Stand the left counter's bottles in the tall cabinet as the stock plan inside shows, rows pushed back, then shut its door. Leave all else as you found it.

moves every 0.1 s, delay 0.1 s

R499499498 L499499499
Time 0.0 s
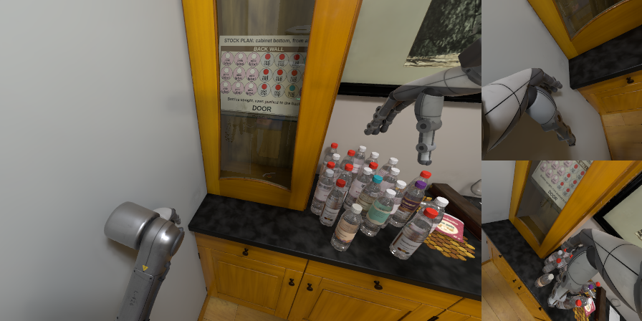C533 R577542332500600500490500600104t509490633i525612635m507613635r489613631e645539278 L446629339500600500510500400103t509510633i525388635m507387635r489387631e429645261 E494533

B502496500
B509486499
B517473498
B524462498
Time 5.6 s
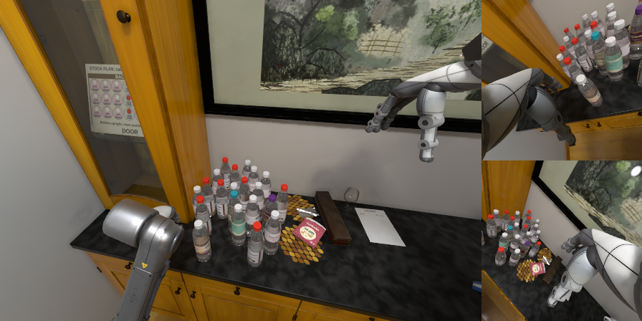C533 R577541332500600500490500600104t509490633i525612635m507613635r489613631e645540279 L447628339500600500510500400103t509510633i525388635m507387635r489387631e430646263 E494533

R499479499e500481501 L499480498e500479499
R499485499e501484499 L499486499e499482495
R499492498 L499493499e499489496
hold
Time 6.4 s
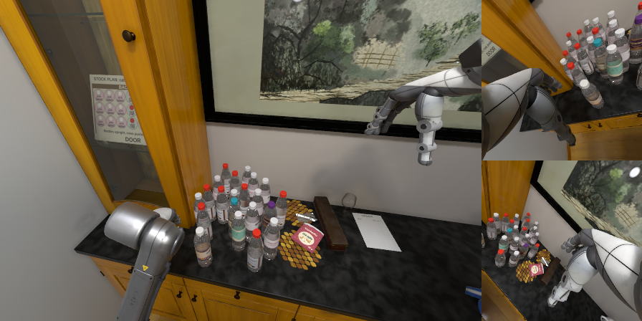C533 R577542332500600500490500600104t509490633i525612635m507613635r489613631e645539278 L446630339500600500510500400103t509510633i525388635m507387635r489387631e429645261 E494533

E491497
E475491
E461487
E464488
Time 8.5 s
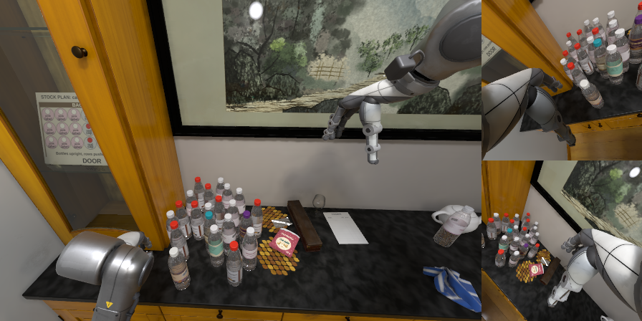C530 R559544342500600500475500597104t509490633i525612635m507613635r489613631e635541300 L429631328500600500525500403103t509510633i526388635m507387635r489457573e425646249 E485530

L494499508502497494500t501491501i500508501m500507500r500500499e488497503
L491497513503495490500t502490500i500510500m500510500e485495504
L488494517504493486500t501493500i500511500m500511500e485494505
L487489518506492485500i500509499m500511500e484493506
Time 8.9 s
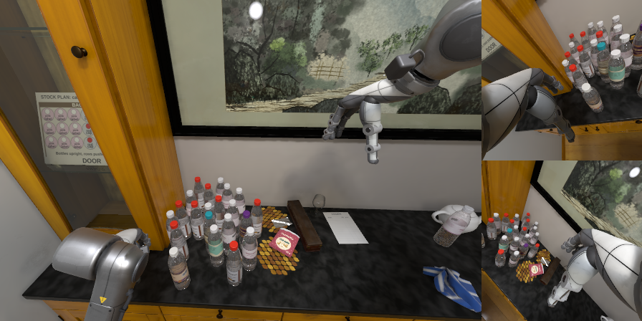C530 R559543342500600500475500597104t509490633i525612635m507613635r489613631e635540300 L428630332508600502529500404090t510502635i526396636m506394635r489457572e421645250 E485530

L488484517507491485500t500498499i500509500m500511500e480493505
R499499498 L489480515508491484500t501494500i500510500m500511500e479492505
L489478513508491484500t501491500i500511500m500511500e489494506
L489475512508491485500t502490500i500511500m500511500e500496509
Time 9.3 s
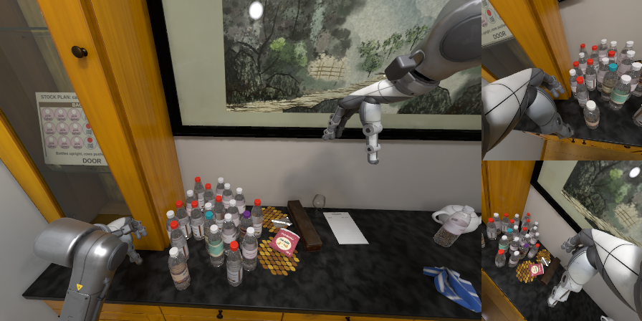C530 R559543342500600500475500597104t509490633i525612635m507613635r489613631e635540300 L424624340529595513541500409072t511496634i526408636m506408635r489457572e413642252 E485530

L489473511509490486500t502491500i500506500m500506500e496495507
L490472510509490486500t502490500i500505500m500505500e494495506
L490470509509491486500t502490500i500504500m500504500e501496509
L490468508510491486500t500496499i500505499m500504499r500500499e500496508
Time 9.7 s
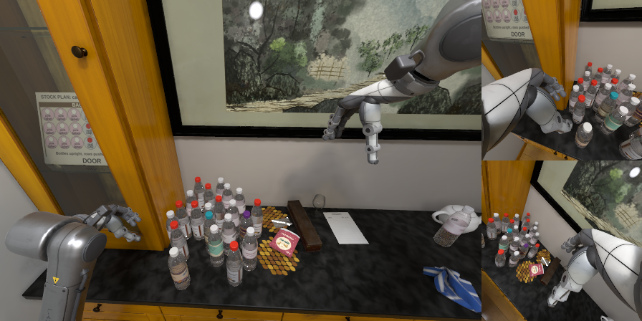C530 R559544342500600500475500597104t509490633i525612635m507613635r489613631e635541300 L421613347546584529553500415050t513485634i526418635m506418635r489457572e411640255 E485530

L490468508511491486500t501482497i499512498m500512497r500500497e494496505
L490467507511491487500t500499500i500501500m500501500r501500500e499497507
L491466507511491488500t500497500i500500501m500501500r500500501e504497509
L492466507512490488500t499506501i500494501m500494502e498496506
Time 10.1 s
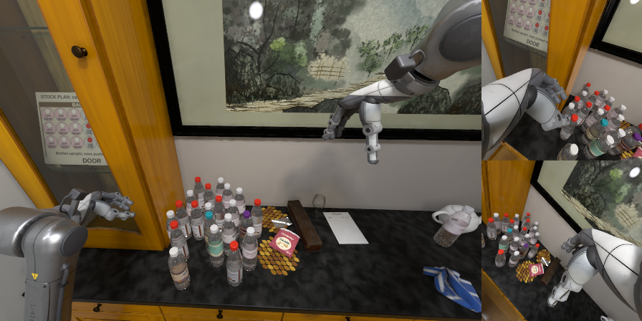C530 R559543342500600500475500597104t509490633i525612635m507613635r489613631e635540300 L417598352557567547564500423027t515471633i525428634m506427634r489457570e411638259 E485530

L492465506512490488500e500496508
L491462506512490489500i500498500e504494513
L491459506512489490500e498491513
L492456506512488491500e499489517
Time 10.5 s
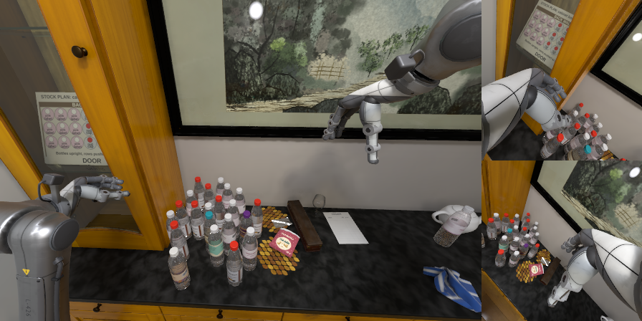C530 R559543342500600500475500597104t509490633i525612635m507613635r489613631e635540300 L414582356559548565574500433039t514477634i525422635m506421635r489457571e411636263 E485530

L492453505512487491500e504487523
L492451504512487492500e501485524
L493451503512486493500e499482524
L493450502513486494500e506481527
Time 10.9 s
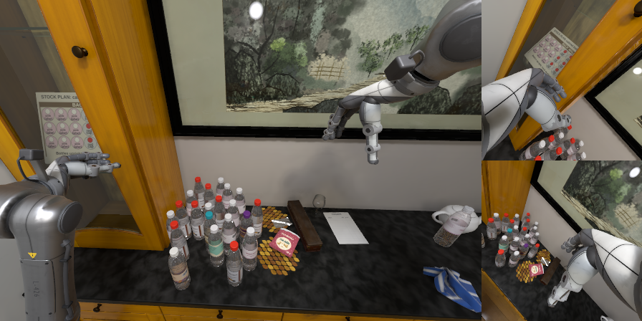C530 R559544342500600500475500597104t509490633i525612635m507613635r489613631e635540300 L410561359550528582585500448039t514477634i525422635m506421635r489457571e410630272 E485530

L493449501513486495500e505478527
L494449501513486495500e497475525
L494449501513486496500e499474526
L493450501513486496500e507474527
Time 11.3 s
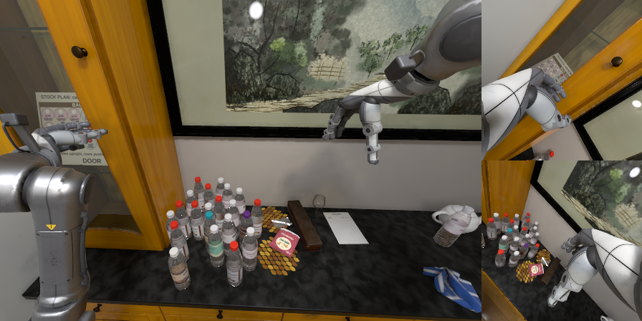C530 R559544342500600500475500597104t509490633i525612635m507613635r489613631e635540300 L407539361533508594594500467039t514477634i525422635m506421635r489457571e410621283 E485530

L494449501513486497500e512473527
L495449501513486498500e511472525
L495450501514487498500e510472523
L494456501512488499500e508475519
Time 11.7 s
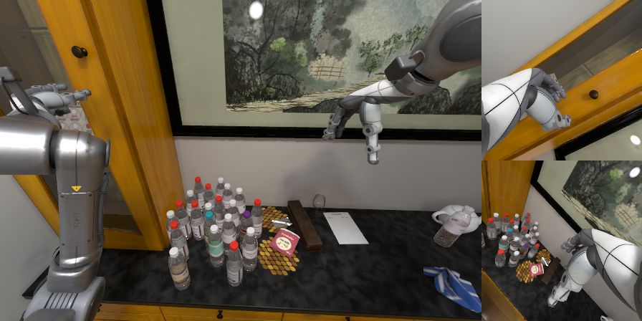C530 R559544342500600500475500597104t509490633i525612635m507613635r489613631e635540300 L404517362513489599599500487039t514477634i525422635m506421635r489457571e413608295 E485530

L494464501510490500500e506478515
L496477500507493500500e503487508
hold
hold
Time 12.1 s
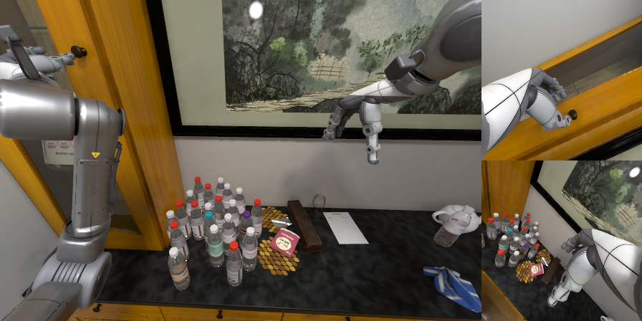C530 R559544342500600500475500597104t509490633i525612635m507613635r489613631e635540300 L401501363499475597600500501039t514477634i525422635m506421635r489457571e416599301 E485530

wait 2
L499499498
hold
L498498497
L497498496
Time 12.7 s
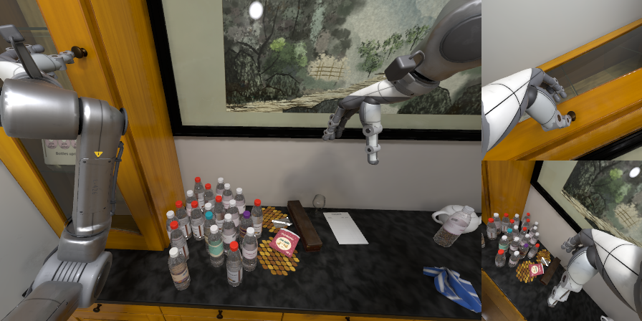C530 R559544342500600500475500597104t509490633i525612635m507613635r489613631e635540300 L401500363498474597600500502039t514477634i525422635m506421635r489457571e416599301 E485530

hold
hold
hold
L498500513t500502500i500498500m500498500
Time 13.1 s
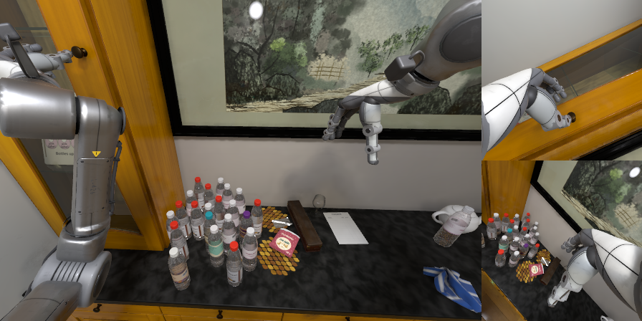C530 R559544342500600500475500597104t509490633i525612635m507613635r489613631e635540300 L401500363498474597600500502039t514477634i525422635m506421635r489457571e416599301 E485530

L497500527500501500500t499503500i500497500m500497500
L496499534e500493504
L496498534t500498500i500502500m500503500e499491505
L496497526t500496500i500502500m500502500e500491505
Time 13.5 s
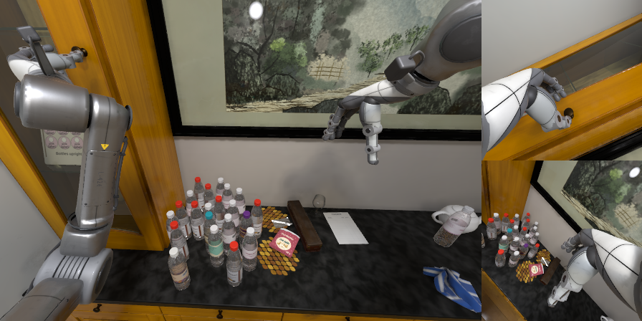C530 R559544342500600500475500597104t509490633i525612635m507613635r489613631e635540300 L400500373499474597600500501044t514479634i525419635m506419636r489457571e416597302 E485530

L497496515t501487498i500506499m500506498r500500498
L498498505t500499500i500502500m500502500r501500500
Lt500495499i500503499m500504499
L499499498t500489498i499506499m500507499r500499498
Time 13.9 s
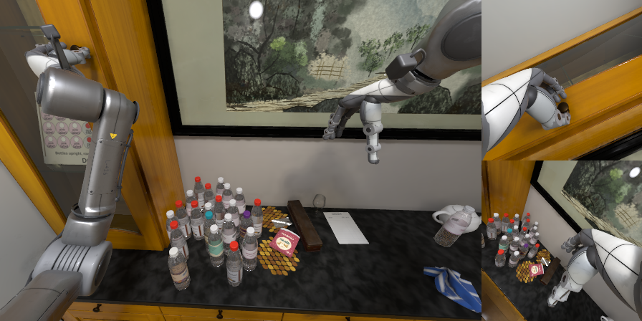C530 R559543342500600500475500597104t509490633i525612635m507613635r489613631e635540299 L399499381499474597600500501032t515472633i525424635m506424634r489457570e416593304 E485530

Lt501485497i499508499m500508498r500500497
Lt501480494i499510498m500509497
Lt501479493i499508498m500507497r500500497
Lt502478493i499509498m500511497r500500497
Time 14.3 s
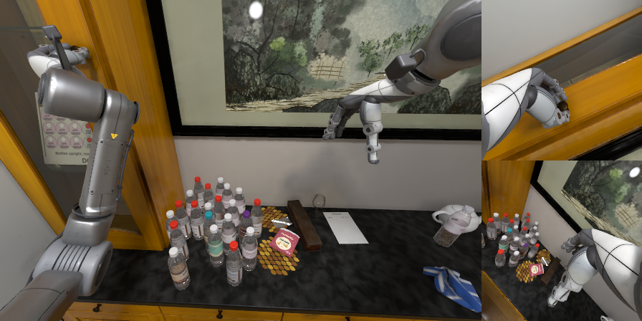C530 R559543342500600500475500597104t509490633i525612635m507613635r489613631e635540300 L400499382499474597600501501020t516467633i525431634m506429634r490456568e416593304 E485530

Lt501479493r500500497
Lt501478493i499509498m500512497r500500497
Lt502477492r500499497
Lt502476492r500499497
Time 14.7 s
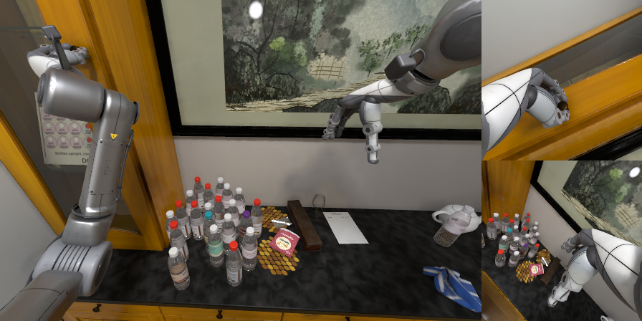C530 R559543342500600500475500597104t509490633i525612635m507613635r489613631e635540300 L400499382499474597600501501018t516467633i524433634m507431634r490456565e416594304 E485530

Lt502476491m499511495
L497499497t502476491r499499498
L496499494500501499500t502476491
L495499489500502499500t502476491r500499499
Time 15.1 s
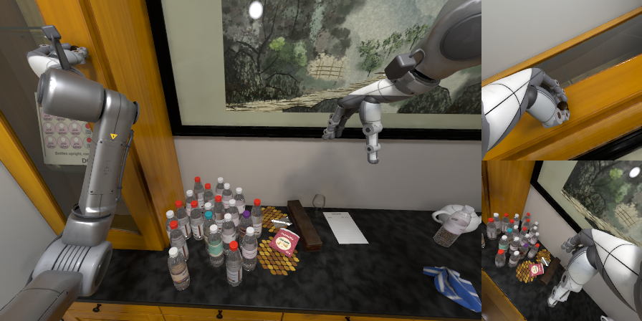C530 R559543342500600500475500597104t509490633i525612635m507613635r489613631e635540300 L400499382499474597600501501018t516466633i525433634m506431634r489455562e416594304 E485530

L494499481500502500500t502476491r500499499
L493499474500503500500t502476491
L490499467500504500500t502476492e489508492
L489499464500505500500t502476492e486508491
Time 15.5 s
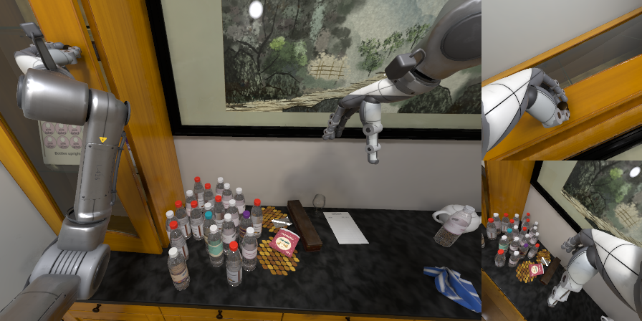C530 R559543342500600500475500597104t509490633i525612635m507613635r489613631e635540299 L399499375503474597600500497018t516466633i525433634m506431634r489454560e414595302 E485530

L487500463500505500500t502476491e486507491
L487499465500505499500t502476491m500512495e486506492
L488499470500504499500t501476491
L489500475500503500500t501477492
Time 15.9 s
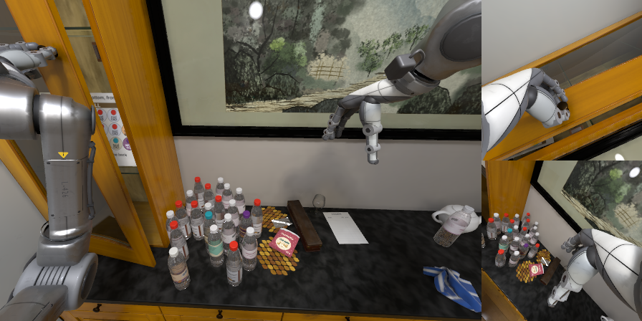C530 R559543342500600500475500597104t509490633i525612635m507613635r489613631e635540300 L396499362511474596599500489017t516466633i525434634m506431634r489454560e408599299 E485530

L491500482500502500500t501477492
L493500488500502500500t501483494i500505498m500509496
L496500494t500494498i500502499m500503499
L497499497t500501500i500499500m500499500
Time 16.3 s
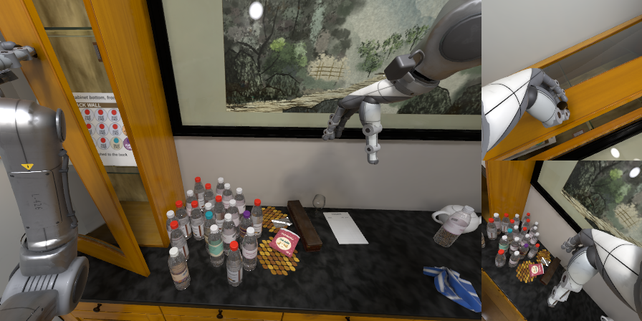C530 R559543342500600500475500597104t509490633i525612635m507613635r489613631e635540300 L393499354515474595599500485016t516466633i525434634m506432634r489454560e406600297 E485530

hold
Lt500501500i499499500m500498500
Lt500501500i500498500m500498500
Lt500503499i500496500m500496500
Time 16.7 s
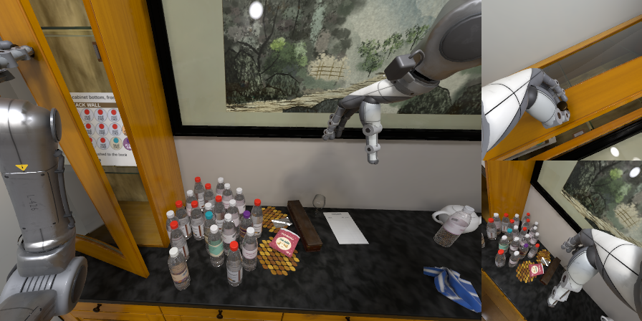C530 R559544342500600500475500597104t509490633i525612635m507613635r489613631e635540300 L393499354515474595599500485020t516468633i525433634m506431634r489454560e405599297 E485530

Lt499508500i500492501m500493501r500501503
Lt498512501i500488502m500490501r500501506
Lt498509501i501491501m501492501
Li501494501r500501506
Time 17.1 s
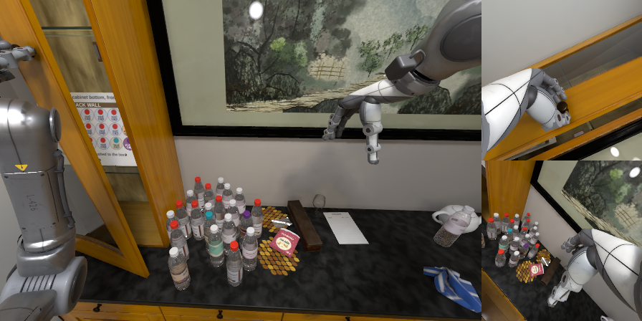C530 R559543342500600500475500597104t509490633i525612635m507613635r489613631e635540300 L393499354515474595599500485034t515475633i525425635m506423635r489455563e405599297 E485530

Lr500501505
Lm500499500r500502505
hold
hold
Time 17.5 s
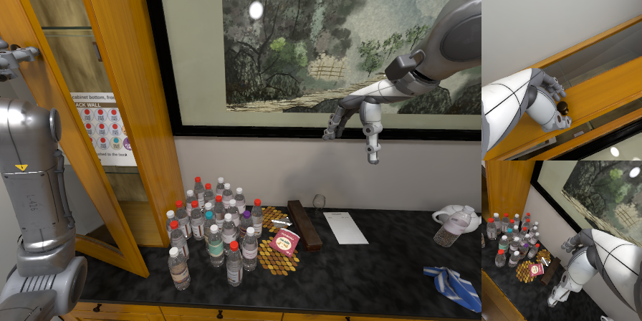C530 R559543342500600500475500597104t509490633i525612635m507613635r489613631e635540300 L393499354515474595599500485044t514479634i526419636m507419635r489456570e405599297 E485530

hold
L499506490499499500500t500501501i500499500m500499500
L499514483498498500500
L501525483496496500500t500501500e499518488
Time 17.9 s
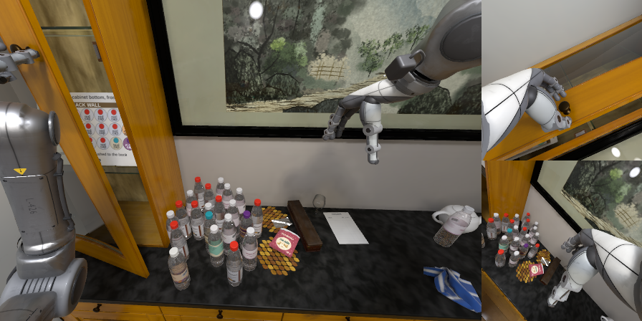C530 R559544342500600500475500597104t509490633i525612635m507613635r489613631e635540299 L393501351514475596599500486046t514480634i526418636m507418635r489457571e405600296 E485530

L503534488493495501500t500501500i500499500m500499500
L506543493490493501500t499505500i500495500m500496500
L508549497488492501500t499508500i500492500m500492500e511528484
L510551500488491500500t498510500i500490500m500490500e512529482
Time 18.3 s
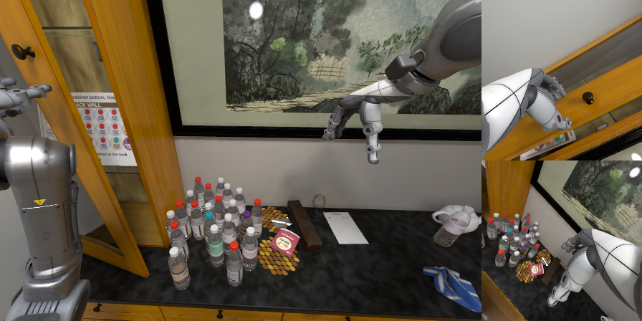C530 R559543342500600500475500597104t509490633i525612635m507613635r489613631e635540300 L395517348505486599600500495051t513483634i526415636m507415635r489457571e407609291 E485530

L510552500489491500500e513529480
L510552500490491499500e515530478
L509552500491491499500e513528476
L509552501492491499500e500523474
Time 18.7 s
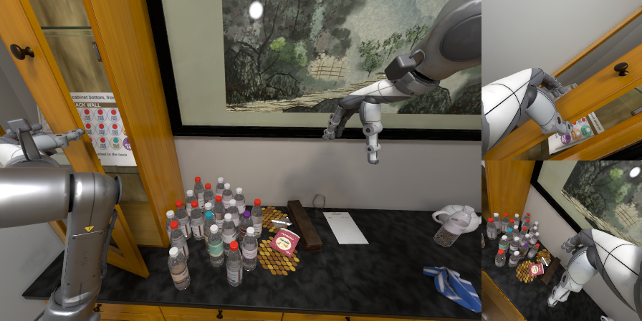C530 R559544342500600500475500597104t509490633i525612635m507613635r489613631e635541300 L398541348492502600600500508068t512491634i526407636m507407635r489457571e412622282 E485530

L509553501492492499500e499521474
L509553502492492499500e508521476
L509552502493491498500e515520478
L510552501493491498500e517519479
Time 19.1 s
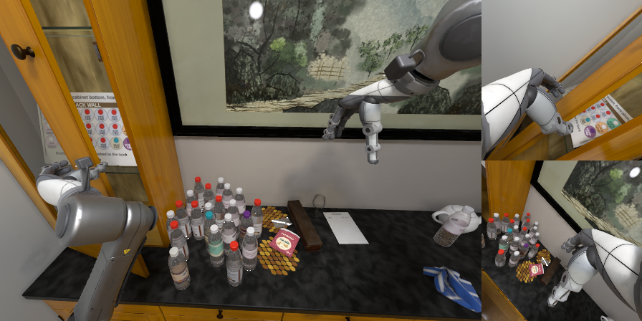C530 R559543342500600500475500597104t509490633i525612635m507613635r489613631e635540300 L402564349479513597598500521068t512492634i526407636m507407635r489457571e415632271 E485530

L510552501493492498500e517517479
L509552502494492498500e517515481
L509552502495491498500e518513483
L509552502495491497500e518511485
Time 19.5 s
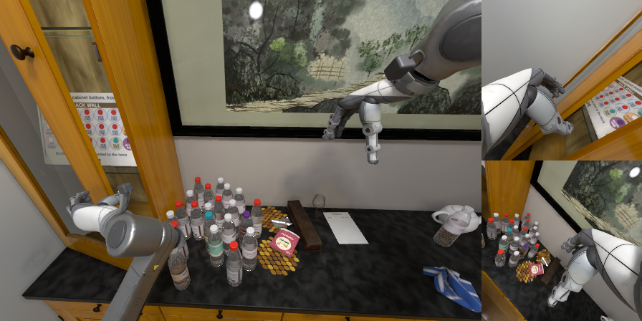C530 R559544342500600500475500597104t509490633i525612635m507613635r489613631e635540300 L406587350466522592594500534068t512492634i526407636m507407635r489457571e421640262 E485530

L509552502495492497500e518509488
L509552503494492497500e518507490
L508549504495492497500e518505494
L506541505496493498500e515502498
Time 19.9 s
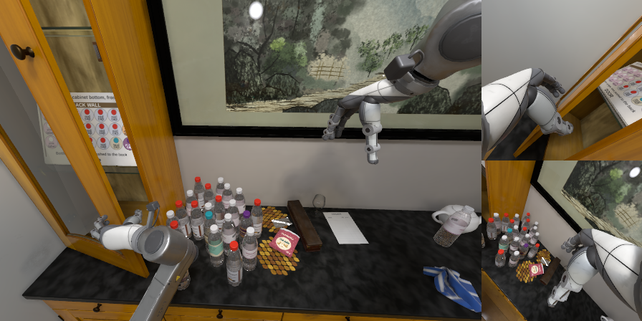C530 R559544342500600500475500597104t509490633i525612635m507613635r489613631e635541300 L410610351456530585589500546068t512492634i526407636m507407635r489457571e429645255 E485530

L504531504497495498500
L502516502
L500505499
L499500498499500499500
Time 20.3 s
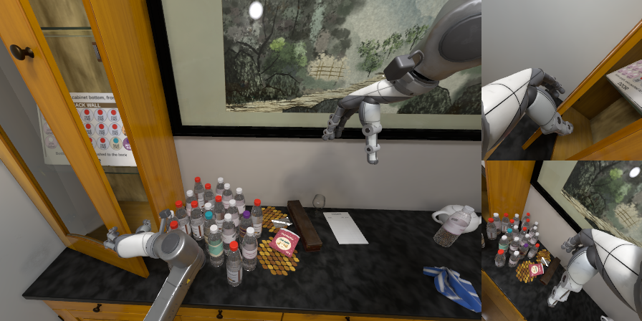C530 R559544342500600500475500597104t509490633i525612635m507613635r489613631e635540300 L412622353451533581585500552068t512492634i526407636m507407635r489457571e434645254 E485530

L499499498
hold
L498499499
L489499501
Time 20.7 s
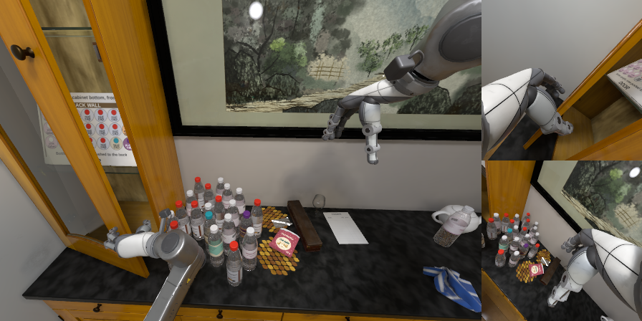C530 R559544342500600500475500597104t509490633i525612635m507613635r489613631e635540300 L412622353451534580585500552068t512492634i526407636m507407635r489457571e434645254 E485530

L479499503
L471499504
L468499505
L467499506e479496503
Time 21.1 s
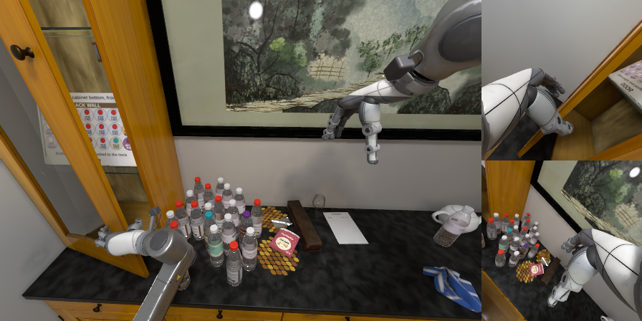C530 R559544342500600500475500597104t509490633i525612635m507613635r489613631e635540300 L402622355451534580585500552068t512492634i526407636m507407635r489457571e431645255 E485530

L468499505
L474499499
L479499491
L482499478500501500500t501495500
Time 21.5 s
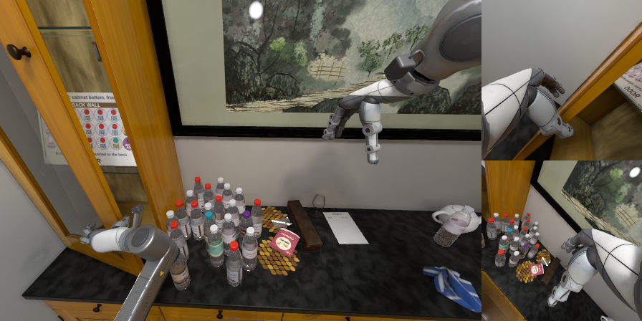C530 R559544342500600500475500597104t509490633i525612635m507613635r489613631e635540300 L391622356451534580586500552074t511497634i526407636m507407635r489457571e423644255 E485530

L482499467t501493500
L480500457500501500500t501493500e485509464
L478500453t500497500i500501500m500501500e483508458
L475500451500501500500t500493501i500502500m500503500e483506454
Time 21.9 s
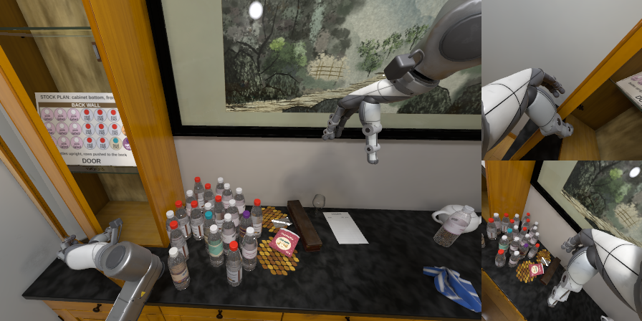C530 R559543342500600500475500597104t509490633i525612635m507613635r489613631e635540300 L383621343453534581587500550070t511493633i526407636m507407635r489457571e418647243 E485530

L473500450t500488500i500505500m500506499r500499497e483504450
L471500450500501500500t501481499i499509500m500509499r500500497e483501449
L468500452500501500500t501482499r500500497e482497448
L466500454501501500500t499505500i500499500m500498501r500500502e481494449
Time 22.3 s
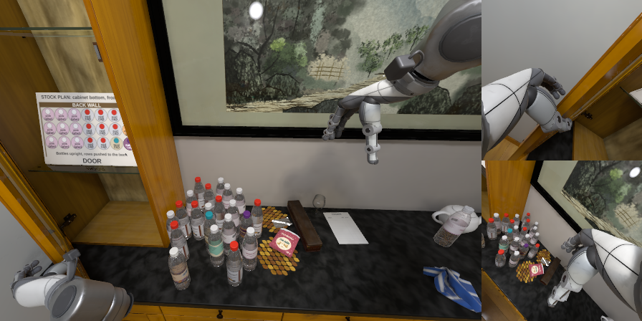C530 R559544342500600500475500597104t509490633i525612635m507613635r489613631e635541300 L372622322455535582588500548050t514480634i525414636m507414634r489457569e411649222 E485530

L463500456501501500500t498510501i501498500m500498501e481490450
L461500459500502500500t498513501i501497500m500497501e482487451
L459499461t500502500i500501500m500501500e482483453
L457499463500501500500e483480456
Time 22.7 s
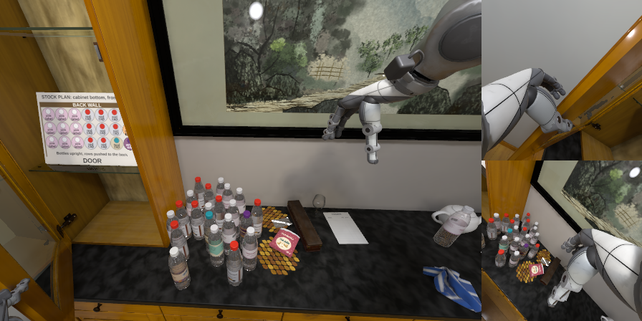C530 R559543343500600500475500597104t509490633i525612635m507613635r489613631e635541300 L356622305457534584589500546058t512487634i526413636m507412636r489456571e403644200 E485530

L455499466t500498500i500502500m500502500e484479459
L454500468500501501500t500494500e484478463
L454500471t501488499i500505499m500505499r500500498e486478469
L457499476500501500500t501480497i499509499m500508498r500500497e487480477
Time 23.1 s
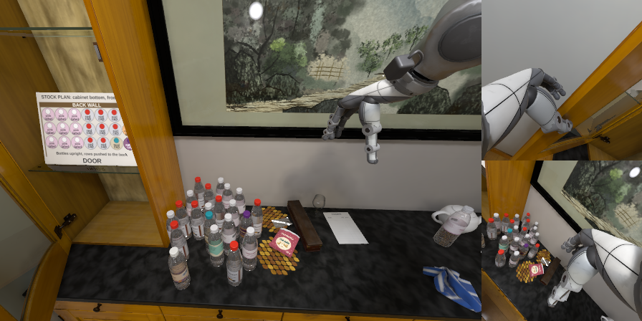C530 R559543343500600500475500597104t509490633i525612635m507613635r489613631e635541301 L337621291459534585590500543056t512486634i526414636m507414635r489456571e395635181 E485530

L461499481t502472495i499512498m500512497e490485484
L466500484t500502501i500498501m500498501r500500502e500497494
L470500487500500500500t498512502i501494501e503501499
L474500489t497517502m500493502e498498499
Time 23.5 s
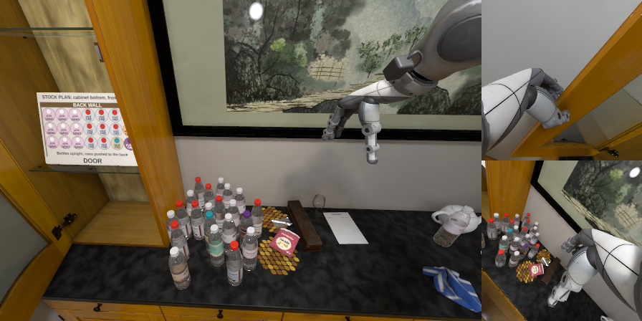C530 R559544343500600500475500597104t509490633i525612635m507613635r489613631e635541301 L321622284461534585591500542033t515471633i525421635m507421634r489456570e392629173 E485530

L477500491t499506500e494495498
L480500493e493495499
L483500494500500500500e494495499
L485500495e494495499
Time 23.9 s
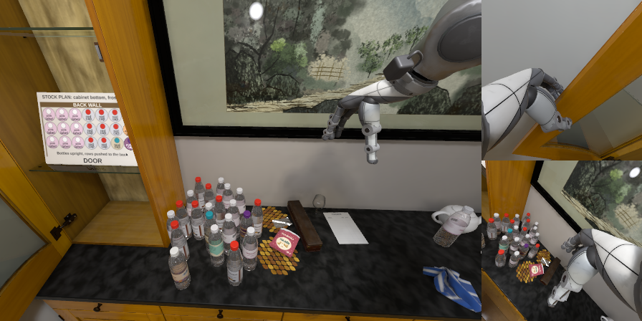C530 R559543343500600500475500597104t509490633i525612635m507613635r489613631e636541301 L311621281461534586591500542050t513482634i526416636m507416635r489456571e390627172 E485530

L487499495e495496500
L489500496e496497500
L491499496t500501500i500499500m500499500
L496499491500500501500t500502500i500498500m500498500
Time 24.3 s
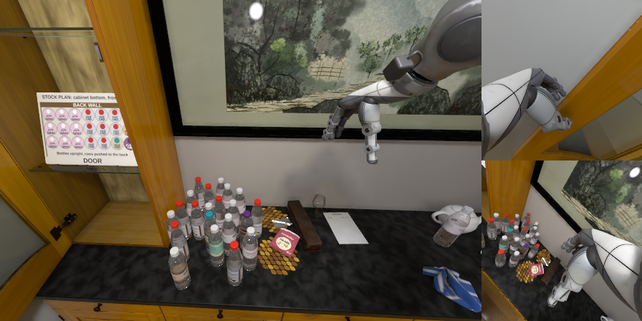C530 R559544343500600500475500597104t509490633i525612635m507613635r489613631e635541301 L306622280461534586591500541049t513482634i526416636m507416635r489456571e388625172 E485530

L501500484
L505499475
L507498469t500497500i500502500m500502500e514492474
L511500471501501500500t501495500i500505500m500505500e515491473
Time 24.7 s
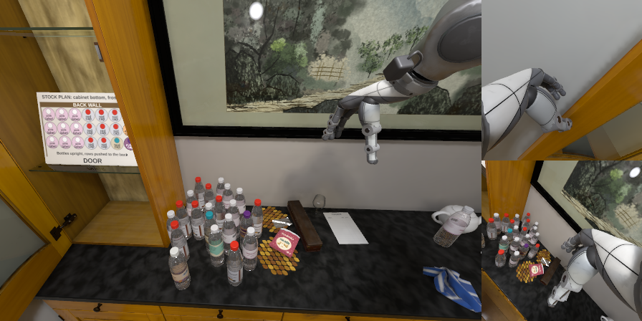C530 R559544343500600500475500597104t509490633i525612635m507613635r489613631e636541301 L306622272461534586591500541053t513484634i526414636m507414635r489456571e391624167 E485530

L515501477501502500500t501495500i500505500m500505500e517495478
L523502486501504500500t500499500i500502500m500502500
L531502494500506500500t500493499i499504499m500503499r500500499
L541503497501507500500t500499500i500502500m500502500r501500500e526501484
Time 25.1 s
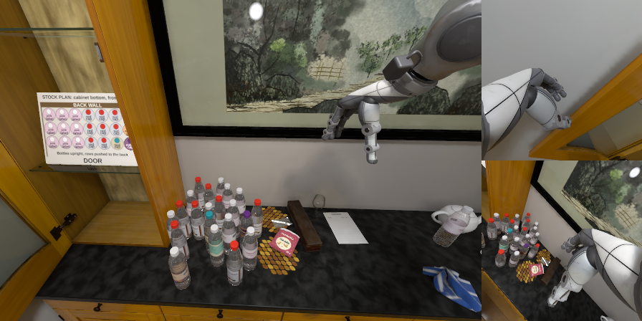C530 R559543343500600500475500597104t509490633i525612635m507613635r489613631e635541301 L314622264465534587593500537044t514479634i526419636m507419635r489456571e398621157 E485530

L548504497502508501500t500497500i500503500m500502500e531502482
L552504497502510501500t501488498i500507499m500507499r500500498e534501482
L553504497501510500500t500501500i500501500m500501500r500500501e536500483
L552504498501510500500i500498500m500499500r500500501e537499485
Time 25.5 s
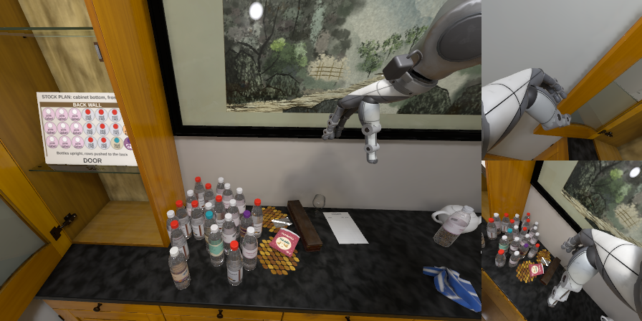C530 R559543343500600500475500597104t509490633i525612635m507613635r489613631e635541301 L335624263475532591597500526030t515471633i526425635m507424635r489456570e411622149 E485530

L552505498502510500500t499507501e538498485
L552505498502510500500i500498500e539497486
L552505498502510500500e540495487
L552504498502511500500
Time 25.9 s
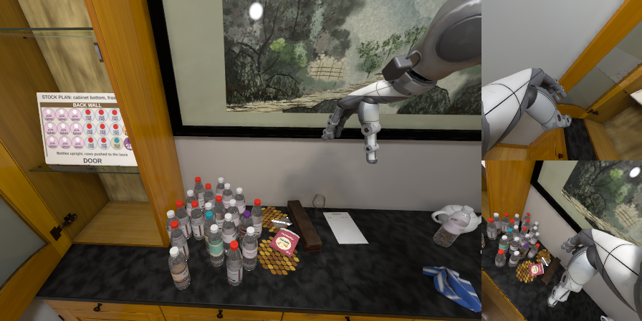C530 R559544343500600500475500597104t509490633i525612635m507613635r489613631e635541301 L358626263487530594599500513039t514477634i526421635m507421635r490456572e427621143 E485530

L551505498502511500500
L546504498502509500500
L539504498501508500500
L529503498501507500500
